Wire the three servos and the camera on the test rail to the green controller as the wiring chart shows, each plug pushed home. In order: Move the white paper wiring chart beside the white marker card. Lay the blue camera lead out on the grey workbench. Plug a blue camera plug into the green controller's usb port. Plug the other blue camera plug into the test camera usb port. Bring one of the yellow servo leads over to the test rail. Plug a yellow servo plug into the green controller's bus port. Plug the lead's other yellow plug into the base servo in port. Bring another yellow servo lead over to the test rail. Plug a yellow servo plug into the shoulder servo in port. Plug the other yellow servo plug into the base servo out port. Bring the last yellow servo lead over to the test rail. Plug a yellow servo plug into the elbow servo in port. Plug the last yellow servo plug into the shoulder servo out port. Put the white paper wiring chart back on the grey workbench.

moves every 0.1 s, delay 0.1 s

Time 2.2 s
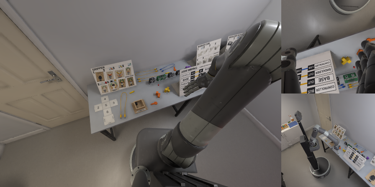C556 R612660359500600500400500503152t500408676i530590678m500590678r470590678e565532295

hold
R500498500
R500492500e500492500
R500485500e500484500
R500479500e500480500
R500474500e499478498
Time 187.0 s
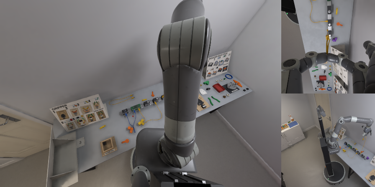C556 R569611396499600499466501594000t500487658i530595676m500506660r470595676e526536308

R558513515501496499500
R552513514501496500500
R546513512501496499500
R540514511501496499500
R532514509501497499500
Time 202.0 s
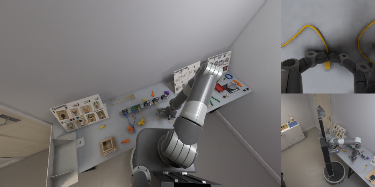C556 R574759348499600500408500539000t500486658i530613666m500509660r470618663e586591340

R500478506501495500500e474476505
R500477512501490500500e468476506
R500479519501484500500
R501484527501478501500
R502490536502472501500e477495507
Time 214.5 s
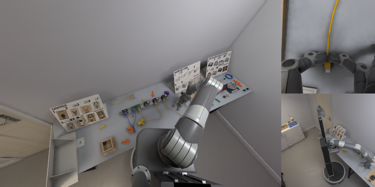C556 R624761391500600500423500436000t500486657i530622660m500509660r470626656e600614336

hold
hold
hold
R500500500
R500498499
R499492498500501500500
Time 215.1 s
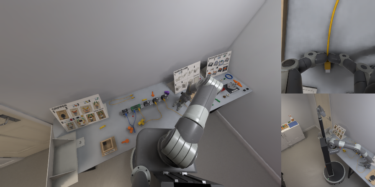C556 R624761391500600500423500436000t500486658i530626656m500509660r470623659e600613335

R497484496500502500500i500498502r500503498
R494476493500504500500
R491470490500507500500
R487464487500509500500
R483461483500509501500
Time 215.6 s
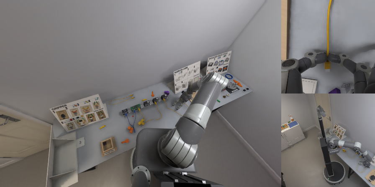C556 R621749387501600501418501443000t500486658i530624657m500509660r470625656e598596334

R479460480499508501500r500499501
R477462478499508500500
R474464476499507500500
R472466475499505501500
R471467474499504501500
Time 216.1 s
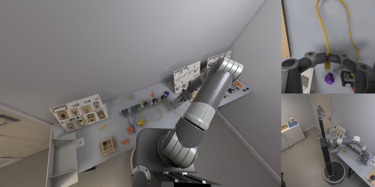C556 R609728375501600501410501455000t500486658i530624658m500509660r470624657e590571327

R469469474499503501500
R466474476499502501500
R463479477499502501500e474472492
R461486479e472478496
R459492481499501500500e473484499
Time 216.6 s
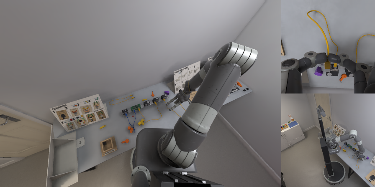C556 R590713362500600501408501460000t500486658i530624658m500509660r470624657e576554322

R457500485
R458508490
R462517495
R467523501
R473529508
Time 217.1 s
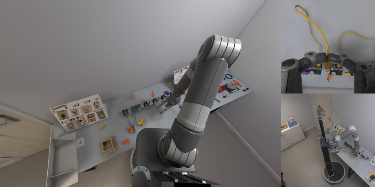C556 R567719356501600500408501461000t500486658i530624658m500509660r470624657e562555329

R479534513500500501500
R484538517501500502500
R488538519502499502500
R490536519502499502500
R492532518502499503500
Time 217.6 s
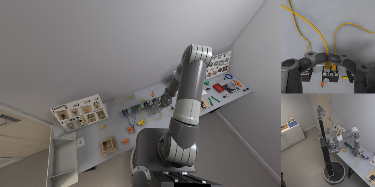C556 R558737364498600501408499460000t500486658i530624658m500509660r470624657e559573343

R495528516503499503500
R497524514503499503500
R497518511502499502500
R498513508501499501500
R498508505501500501500
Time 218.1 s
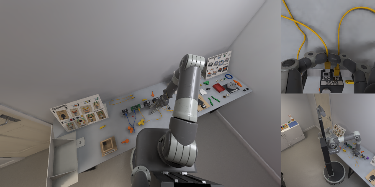C556 R556751372494600503409496459000t500486658i530624658m500509660r470624657e564586347

R499504502
R500501501
hold
hold
hold
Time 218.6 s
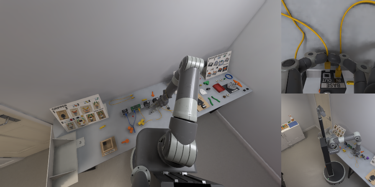C556 R555752373493600504409495459000t500486658i530624658m500509660r470624657e565587347

R499497504496500501500
R498495508492500503500e507503499
R498495509494500502500e505504500
R498497507e501501500
R498500505e499502501
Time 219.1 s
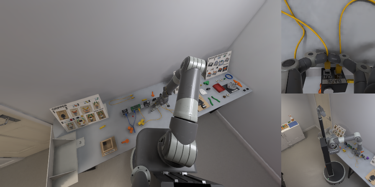C556 R554751376491600497409490459000t500486658i530624658m500509660r470624657e566588347

R498502504e498504502
R498504504e498504502
R499504504e498504502
R498503503e498504502
R498502502e499503501
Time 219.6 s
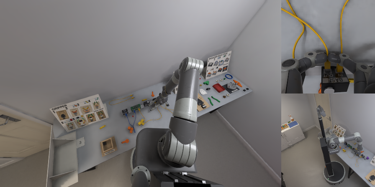C556 R553752378491600497409490460000t500486658i530624658m500509660r470624657e565590348

R498501502e499502501
R499499503e499500500
R498498503500499500500e499499500
R497498503500498500500e498501501
R497499503500498500500e498501501
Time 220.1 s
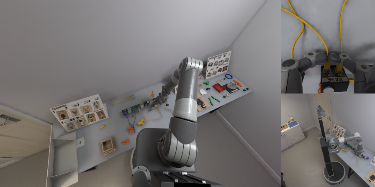C556 R552752379491600496410490458000t500486658i530624658m500509660r470624657e565590349

R498500502e497501501
hold
hold
R498500503500498501500
R496500505499497502500
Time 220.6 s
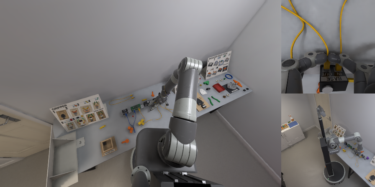C556 R552752379490599496410489457000t500486658i530624658m500509660r470624657e565591349

R495499507r500501500
R494499509
R493500510r500501499
R493500511r500501499
hold
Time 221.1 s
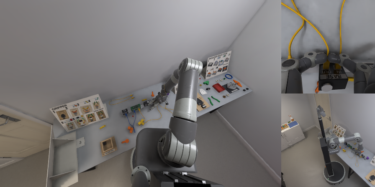C556 R551752381489599494411488456000t500486658i530624658m500509660r470625657e565592349

Rt500502499r500503498
R497499505
R498499502
R500499500r500500501
R501499499
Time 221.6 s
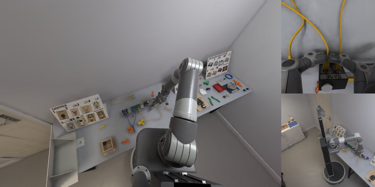C556 R551752380489599495411488456000t500485658i530624658m500509660r470627655e566591348

hold
Rr500499501
Rr500501499
hold
R500500500t500498500i500501499m500507500r500499500
Rt500492501m500513500
R500500501t500490501m500515500r500500499
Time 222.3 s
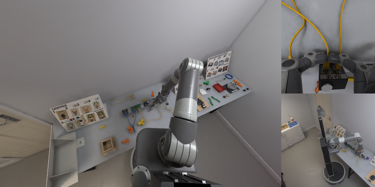C556 R551752380489599495411488456003t500485658i530624657m500511659r470624658e566591348

Rt500492500m500508500r500503497
Rt500497500m500502501r500501500
Rt500501499r500501499
Rm500499501
Rr500505495
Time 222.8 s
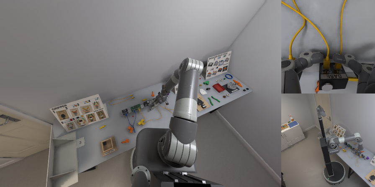C556 R551752381489599495411488455020t500477658i530625657m500520660r470620661e566591349

R500500500r500504496
R501496500
R502490498
R503484497
R504479496
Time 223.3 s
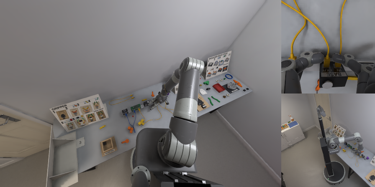C556 R552749380489599495411488455018t500478657i530625657m500520660r470624657e566587347

R505476496
R505477495
R504480496
R503485497
R502492498
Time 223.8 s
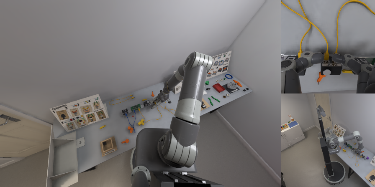C556 R554737378489599495411488455018t500478657i530625657m500520660r470625657e568577342

hold
hold
hold
hold
R496497501500498500500
R489495502500497500500
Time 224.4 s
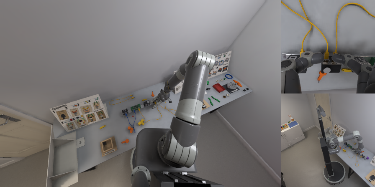C556 R554736378489599495412488454018t500478657i530625657m500520660r470624657e568576342

R476494504500493499500
R463494505501489499500
R449496507501485499500
R440498508501481498500e451500509
R435499510501479498500
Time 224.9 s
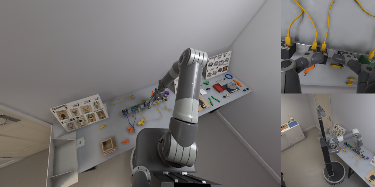C556 R532733381492600494425490435018t500478657i530625657m500520660r470625657e551575345

R432499510502479498500
R432499509502479499500
R432500509502479499500
R431500510502479499500
R430500510502479499500e455514499
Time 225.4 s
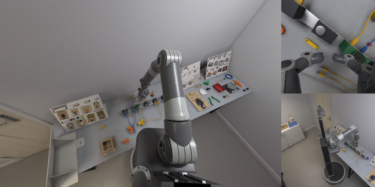C556 R498733386497600495453494412018t500478657i530625657m500520660r470625657e526580347

R432500509502479499500e456516497
R434500509502480499500
R435500509503480500500
R437501509503480500500
R446503507502483500500
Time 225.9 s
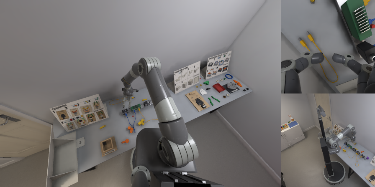C556 R461733390500600498491498400018t500478657i530625657m500520660r470625657e505591345

R457504506502487501500
R473505504502492501500
R486504502501496500500
R495502501
hold
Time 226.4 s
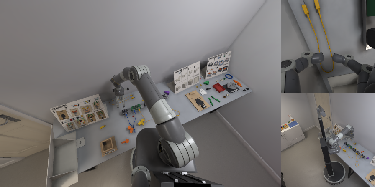C556 R444735393501600500509500400018t500478657i530625657m500520660r470625657e497599344

hold
hold
R500505500500498501500t500498500m500501500
R500511501500497501500
R501521502500497500500
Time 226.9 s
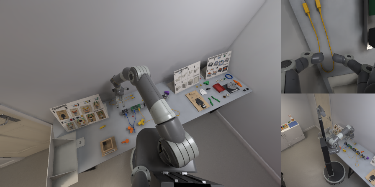C556 R444737393500600500511500401019t500478657i530625657m500520660r470625657e498601345

R500528503501497500500m500501500
R500531501
R500529500501499501500
R500526500
R500522500
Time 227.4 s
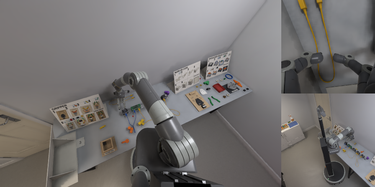C556 R444752394500600500515500401021t500477657i530625657m500521660r470625657e496615345

R500519500500500500500
R500516500
R500512500
R500507500
R500503500
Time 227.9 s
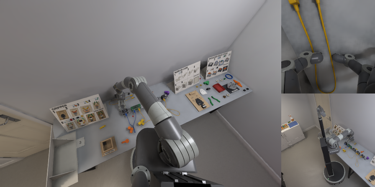C556 R444761394500600500515500401021t500477657i530625657m500521660r470625657e495622345

hold
Rt500500501
hold
Rt500504501m500497501
Rt500505501m500496501
Rt500505500m500496500
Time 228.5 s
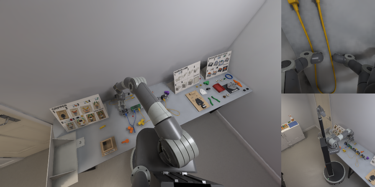C556 R444761394499600501515501401016t500479658i530625657m500518660r470625657e495622345

Rt500504500m500495500
R501502499t500503500m500495500
Rt500503500
Rt500504500m500496500
Rm500496500
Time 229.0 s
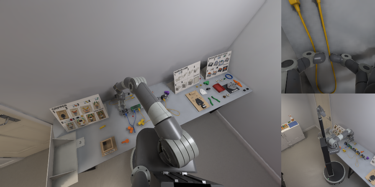C556 R444761394499600501515501401007t500483658i530625657m500513660r470625657e495622345

Rt500504500m500496500
Rt500504500m500496500
Rt500504500m500496500
Rt500504500m500496500
Rt500504500m500496500
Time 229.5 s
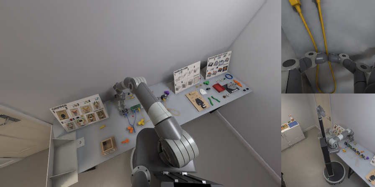C556 R444761394499600501515501401000t500487658i530625657m500508660r470625657e495622345

Rt500504500m500495500
Rt500500499m500499500
Rt500504497i500498501m500494496r500498502
Rt500508495i500495505m500488492r500495504
Rt500511494i500492506m500485490r500493506
Ri500492506m500485491r500492506
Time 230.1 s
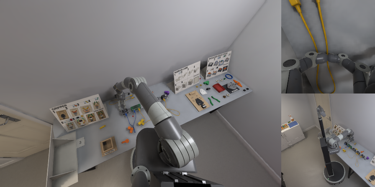C556 R444761394499600500515500401000t500488658i530621660m500507660r470620660e495622345

Rt500510494i500492506r500492506
Ri500492506r500492506
Ri500492506r500492506
Rr500492505
Ri500492506r500492505
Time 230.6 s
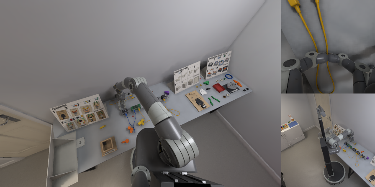C556 R444760394500600499515499401000t500488658i530617663m500507660r470616663e495623345

Rr500492505
R500501501i500492505r500492505
R500497502i500492505r500492505
R501489502i500492505r500492505
R501480501i500492505r500493504
R500466500i500492505r500494504
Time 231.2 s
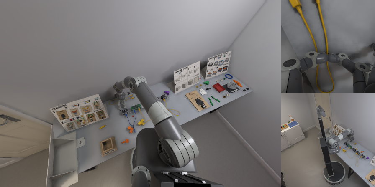C556 R444757394499600500515500401000t500488658i530609668m500507660r470608668e496617345

R501455499i500492505r500495503
R502445498i500492504r500496503
R503437497i500491504r500495503
R504432495i500493503r500495503
R505431493r500494503e511445486
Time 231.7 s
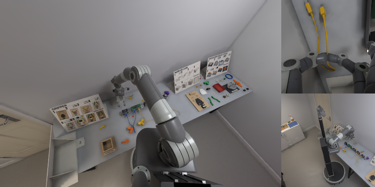C556 R445725392499600501515501401000t500488658i530596675m500507660r470600673e501590343

R506431492r500494503
R507430491
R508430490
R508430490
R507431490
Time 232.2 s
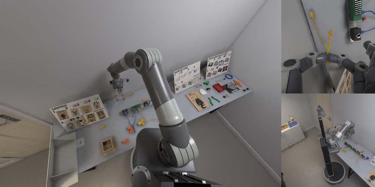C556 R448691388499600501515502401000t500488658i530595676m500507660r470595676e510562332

R506430491
R506430492
R505430494
R503430496
R502430498
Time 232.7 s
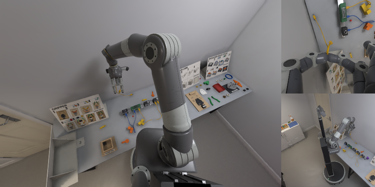C556 R452649384499600501515501401000t500488658i530595676m500507660r470594676e518544318

R501433499
R500438499
R499449500
R499460500
R500473501e503500502
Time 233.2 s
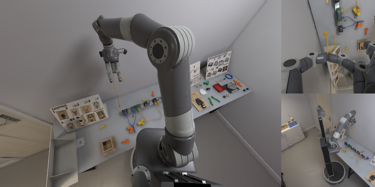C556 R452621383499600501515501401000t500488658i530595676m500507660r470594676e520539311

R500484501e506502506
R501493501e503502505
hold
R499499499
hold
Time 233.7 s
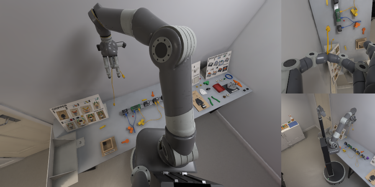C556 R452615383499600500515500401000t500488658i530595676m500507660r470594676e521539312

hold
hold
hold
hold
hold
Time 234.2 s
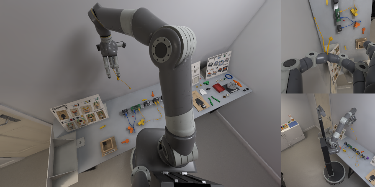C556 R452614383499600500515500401000t500488658i530595676m500507660r470594676e521539312

hold
hold
hold
hold
hold
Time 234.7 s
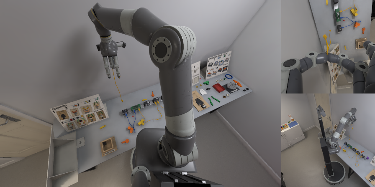C556 R452614383499600500515500401000t500488658i530595676m500507660r470594676e521539312

hold
hold
hold
hold
hold
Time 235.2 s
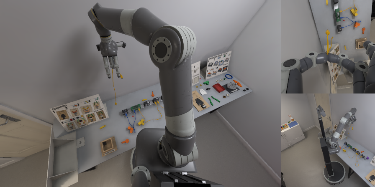C556 R452614383499600500515500401000t500488658i530595676m500507660r470594676e521539312

hold
hold
hold
hold
hold
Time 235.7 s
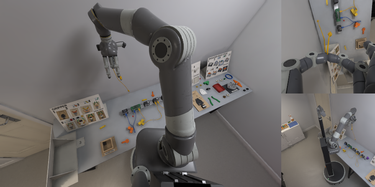C556 R452614383499600500515500401000t500488658i530595676m500507660r470594676e521539312

hold
hold
hold
hold
hold
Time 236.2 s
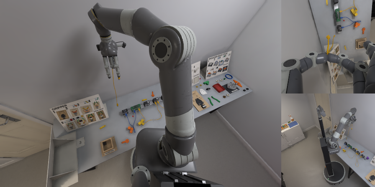C556 R452614383499600500515500401000t500488658i530595676m500507660r470594676e521539312

hold
hold
hold
hold
hold
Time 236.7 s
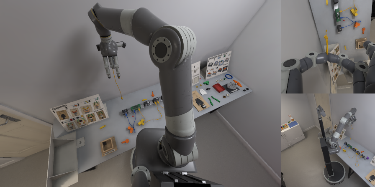C556 R452614383499600500515500401000t500488658i530595676m500507660r470594676e521539312

hold
hold
hold
hold
hold
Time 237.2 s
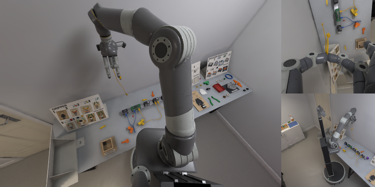C556 R452614383499600500515500401000t500488658i530595676m500507660r470594676e521539312

hold
hold
hold
hold
hold
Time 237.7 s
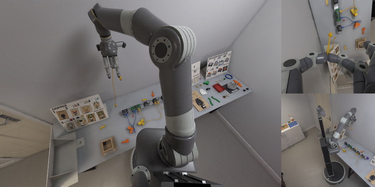C556 R452614383499600500515500401000t500488658i530595676m500507660r470594676e521539312

hold
hold
hold
hold
hold
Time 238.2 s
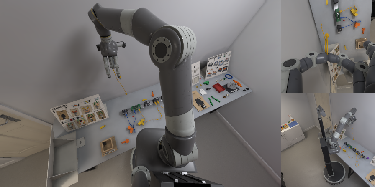C556 R452614383499600500515500401000t500488658i530595676m500507660r470594676e521539312

hold
hold
hold
hold
hold
